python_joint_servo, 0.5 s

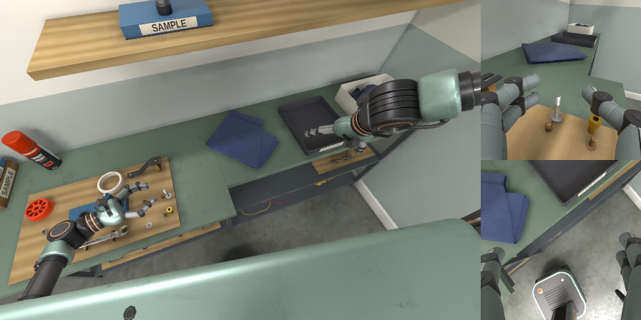R joints -20 126 141 -117 47 14, 418 -340 1127, 40 -12 -91, -43 -90 -7, 126, tips 0 -75 146, 12 74 147, -12 74 147. L joints -14 35 81 126 -64 -19, 432 263 937, 48 -86 -16, -87 -49 1, 47, tips 0 33 145, 12 -31 147, -12 -31 147. Torso joints 827. Base. Camera 121 -12 1574, 52 -9 -85, -17 -99 0
right.servo_j([-0.352, 2.200, 2.468, -2.042, 0.816, 0.251])
right.gripper.move(0.126)
right.move_thumb(0.000, -0.075, 0.146)
right.move_index(0.012, 0.074, 0.147)
right.move_middle(-0.012, 0.074, 0.147)
left.servo_j([-0.245, 0.603, 1.415, 2.199, -1.126, -0.326])
left.gripper.move(0.047)
left.move_thumb(0.000, 0.033, 0.145)
left.move_index(0.012, -0.031, 0.147)
left.move_middle(-0.012, -0.031, 0.147)
torso.move(0.827)
base.move(0.000, 0.000, 0.000)

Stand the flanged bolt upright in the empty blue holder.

right.servo_j([-0.351, 2.199, 2.468, -2.042, 0.817, 0.250])
left.servo_j([-0.204, 0.596, 1.326, 2.203, -1.189, -0.375])
left.gripper.move(0.048)
left.move_index(0.012, -0.032, 0.147)
left.move_middle(-0.012, -0.032, 0.147)
